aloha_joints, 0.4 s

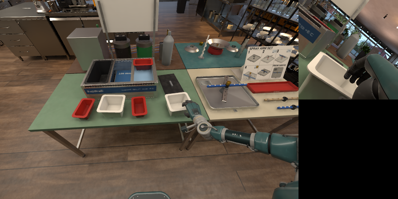R joints 54 63 -100 99 -48 -41 128, 579 -250 122, 60 7 -80, 79 12 60, 36, tips 15 21 124, 21 72 125, 4 72 125, -13 73 121, -28 74 109. Torso joints 802. Base. Head -2 49. Camera 132 -7 741, 66 -2 -75, -3 -100 0
[0.935, 1.094, -1.738, 1.727, -0.839, -0.718, 2.231, 0.38, 0.015, 0.021, 0.124, 0.021, 0.072, 0.125, 0.004, 0.072, 0.125, -0.013, 0.073, 0.121, -0.028, 0.074, 0.109, 0.802, 0.000, 0.000, 0.000, -0.029, 0.850]

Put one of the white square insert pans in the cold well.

[0.924, 1.070, -1.733, 1.692, -0.851, -0.715, 2.245, 0.37, 0.015, 0.021, 0.124, 0.021, 0.072, 0.125, 0.004, 0.072, 0.125, -0.013, 0.073, 0.121, -0.028, 0.074, 0.109, 0.802, 0.000, 0.000, 0.000, -0.029, 0.850]
